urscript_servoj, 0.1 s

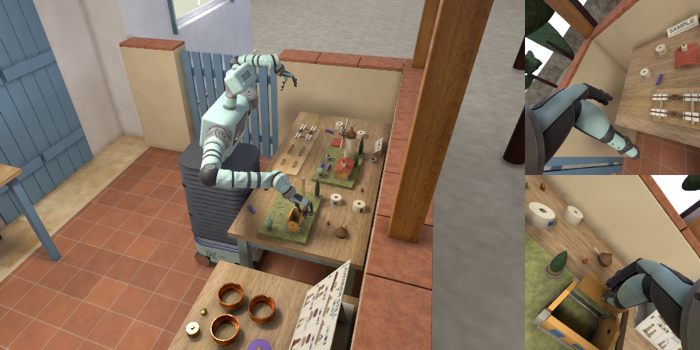R joints 54 94 -46 103 86 -55 54, 567 -424 104, 5 3 -100, 100 -7 4, 2, tips 12 32 105, 19 46 106, 5 47 105. L joints 97 147 -53 141 132 -104 100, 290 432 302, 0 0 -100, -71 -71 0, 81, tips 13 10 103, 18 -89 104, 3 -90 105. Torso joints 161. Base. Camera 797 -1606 1231, -26 75 -60, 95 30 -4
servoj([0.9340, 1.6382, -0.7942, 1.7914, 1.5008, -0.9560, 0.9493]) # right
rq_move(249) # right
set_thumb([0.012, 0.032, 0.105]) # right
set_index([0.019, 0.046, 0.106]) # right
set_middle([0.005, 0.047, 0.105]) # right
servoj([1.6923, 2.5669, -0.9244, 2.4689, 2.3096, -1.8090, 1.7503]) # left
rq_move(0) # left
set_thumb([0.013, 0.010, 0.103]) # left
set_index([0.018, -0.089, 0.104]) # left
set_middle([0.003, -0.090, 0.105]) # left
set_torso([0.161])
set_base([0.000, 0.000, 0.0000])

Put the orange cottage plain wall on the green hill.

servoj([0.9297, 1.6333, -0.7962, 1.7900, 1.4914, -0.9512, 0.9512]) # right
rq_move(255) # right
set_thumb([0.014, 0.047, 0.099]) # right
set_index([0.018, 0.038, 0.102]) # right
set_middle([0.004, 0.040, 0.102]) # right
